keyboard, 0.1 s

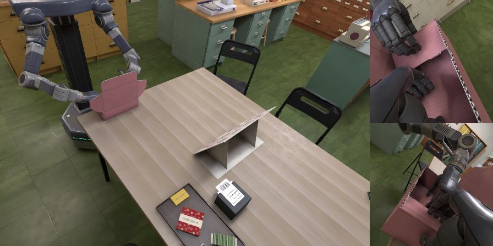R -421 926 1003, 23 96 19, 73 -29 62, 41, tips 15 21 124, 21 76 125, 4 78 125, -13 74 122, -28 76 109. L -309 975 1087, 0 100 -1, 63 0 78, 51, tips 15 -14 124, 21 -81 125, 4 -79 125, -13 -80 121, -27 -82 110. Base. Camera 992, 8 71 70, 99 -11 0

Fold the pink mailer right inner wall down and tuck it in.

R> f1 j1 thumb 0 5 1 middle 0 3 0 ring 1 -5 0 little 0 -5 0 L> x15
